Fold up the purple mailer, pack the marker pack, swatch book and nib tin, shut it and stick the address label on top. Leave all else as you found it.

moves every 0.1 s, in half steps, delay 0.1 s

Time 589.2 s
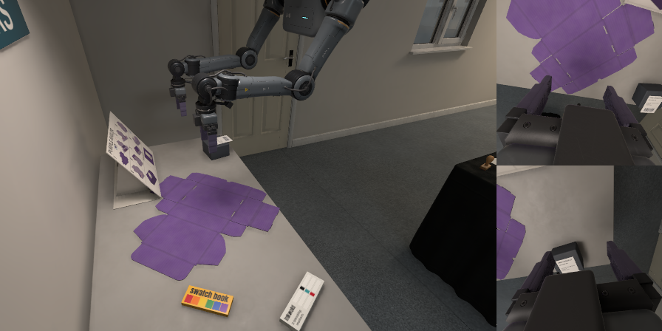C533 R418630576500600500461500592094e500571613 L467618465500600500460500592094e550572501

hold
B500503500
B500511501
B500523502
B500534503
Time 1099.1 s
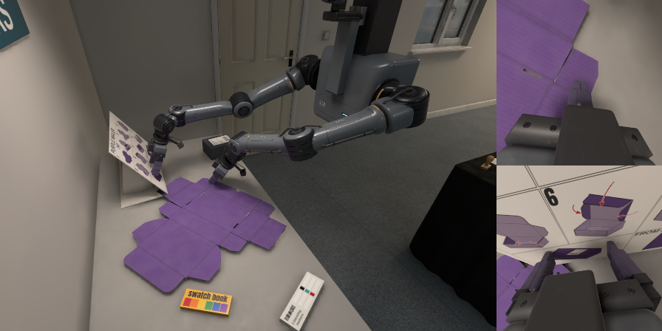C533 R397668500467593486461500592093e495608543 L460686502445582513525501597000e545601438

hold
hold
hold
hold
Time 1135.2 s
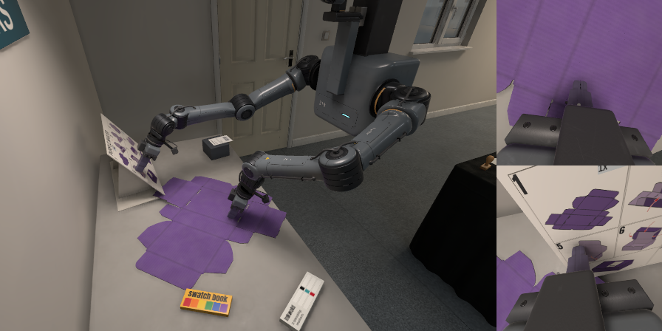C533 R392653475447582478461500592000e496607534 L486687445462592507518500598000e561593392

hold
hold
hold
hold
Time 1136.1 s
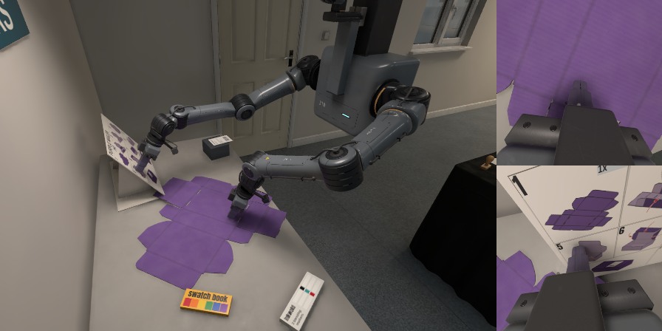C533 R392653475447582478461500592000e496607534 L486687445462592507518500598000e561593392

hold
hold
hold
hold
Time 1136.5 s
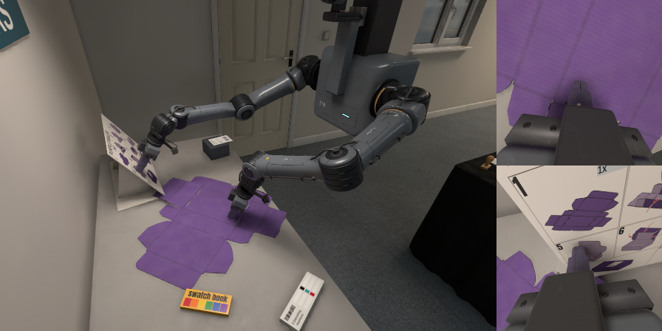C533 R392653475447582478461500592000e496607534 L486687445462592507518500598000e561593392

hold
hold
hold
hold
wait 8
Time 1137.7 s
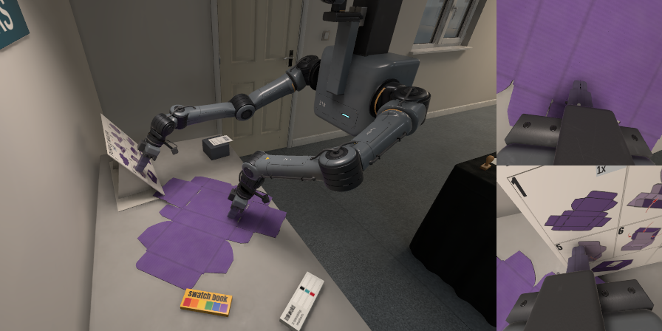C533 R392653475447582478461500592000e496607534 L486687445462592507518500598000e561593392

hold
hold
hold
hold
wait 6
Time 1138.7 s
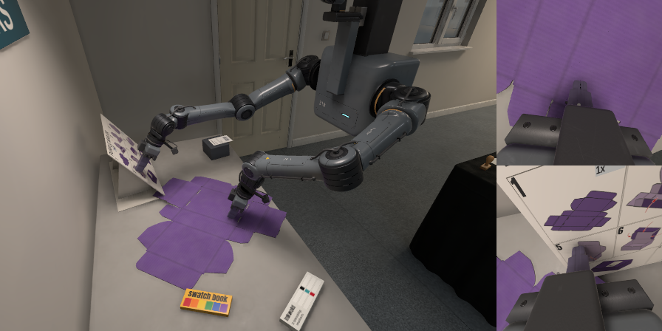C533 R392653475447582478461500592000e496607534 L486687445462592507518500598000e561593392

hold
hold
hold
hold
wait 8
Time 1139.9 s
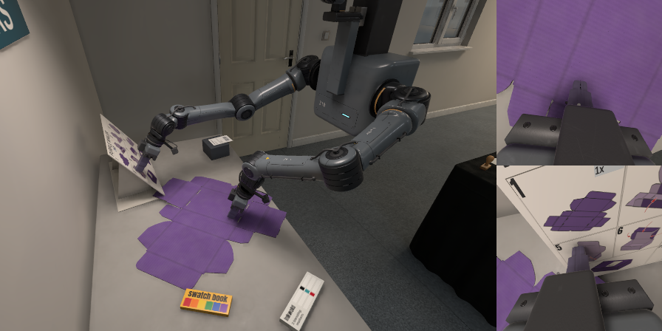C533 R392653475447582478461500592000e496607534 L486687445462592507518500598000e561593392

hold
hold
hold
hold
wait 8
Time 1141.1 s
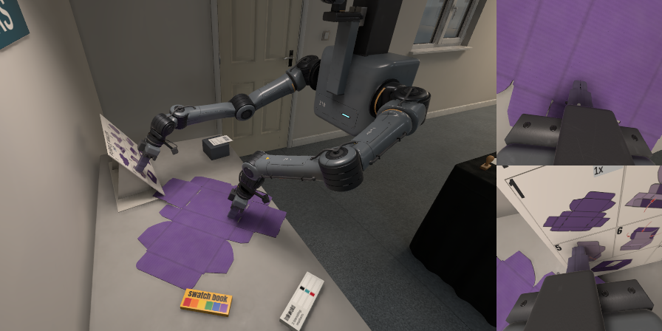C533 R392653475447582478461500592000e496607534 L486687445462592507518500598000e561593392

hold
hold
R509498504500500500540
R515494508500500500540
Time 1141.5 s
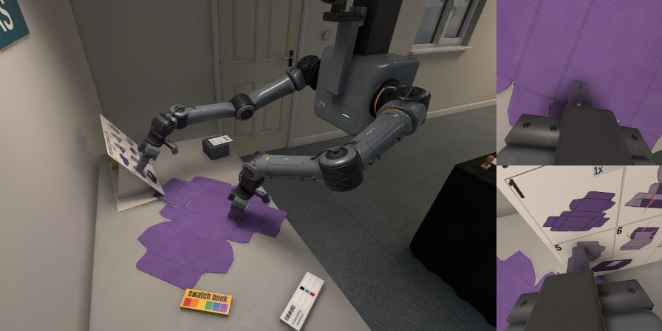C533 R392653475447582478461500592000e496607534 L486687445462592507518500598000e561593392

R516490509500500500540
R517490507500500500540
R514500501499506498500
R516510496501514497500
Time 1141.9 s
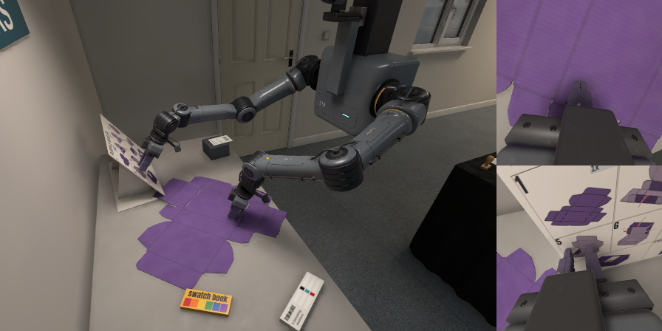C533 R395651476447582478462500592030e498612537 L486687445462592507518500598000e561593392

R518514491501520497500
R519516490501522497500
R521518489501522497500
R521520489501522497500
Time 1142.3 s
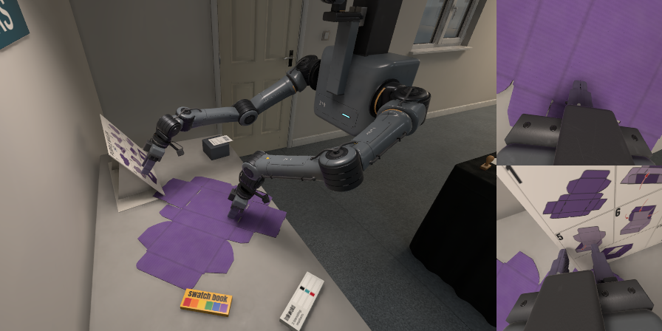C533 R398653475446583485474501597041e500614535 L486687445462592507518500598000e561593392

R518518491501520497500
R514512493502516499500
R500506491502510499500
R486504491
